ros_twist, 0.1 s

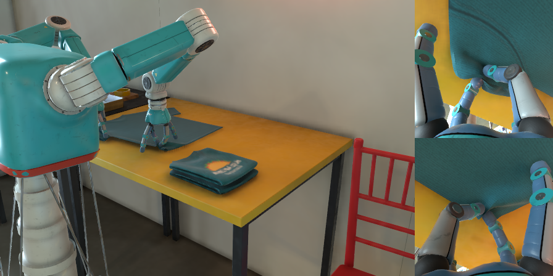R 381 -130 25, 1 0 -100, 6 -100 0, 1, tips 0 -8 122, 76 0 122, 0 6 121, -77 0 121. L 303 144 24, 1 1 -100, 100 -6 1, 2, tips 0 8 122, 75 0 122, 0 -7 121, -75 0 122. Base. Camera -440 -1147 534, 67 65 -36, 69 -72 -1

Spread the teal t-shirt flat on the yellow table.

right_twist: {linear: {x: -0.006, y: -0.001, z: 0.026}, angular: {x: 0.00, y: 0.00, z: 0.00}}
right_gripper: {position: 0.000}
right_thumb: {thumb_x: 0.000, thumb_y: 0.000, thumb_z: 0.000}
right_index: {index_x: 0.000, index_y: 0.000, index_z: 0.000}
right_middle: {middle_x: 0.000, middle_y: 0.000, middle_z: 0.000}
right_ring: {ring_x: 0.000, ring_y: 0.000, ring_z: 0.000}
left_twist: {linear: {x: -0.006, y: -0.002, z: 0.032}, angular: {x: 0.00, y: 0.00, z: 0.00}}
left_gripper: {position: 0.000}
left_thumb: {thumb_x: 0.000, thumb_y: 0.000, thumb_z: 0.000}
left_index: {index_x: 0.000, index_y: 0.000, index_z: 0.000}
left_middle: {middle_x: 0.000, middle_y: 0.000, middle_z: 0.000}
left_ring: {ring_x: 0.000, ring_y: 0.000, ring_z: 0.000}
cmd_vel: {linear: {x: 0.000, y: 0.000}, angular: {z: 0.00}}
